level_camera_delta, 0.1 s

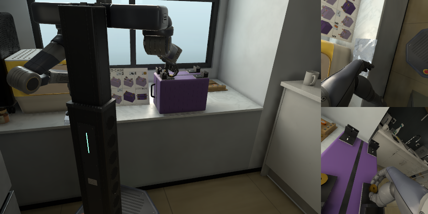R 88 430 1511, 2 100 0, 99 -2 -11, 20, tips 12 29 124, 23 63 125, 6 65 125, -10 43 56, -22 42 51. L -485 580 1150, -38 86 -34, -23 -44 -87, 96, tips 15 12 123, 21 -106 124, 4 -106 125, -13 -107 122, -28 -104 102. Base. Camera 1392, 1 41 91, 100 -3 0

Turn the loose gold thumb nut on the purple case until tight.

R500495502499491501503t501498500i500503500m500503500r501500500l500500500 L500500500500500500500 B500500500
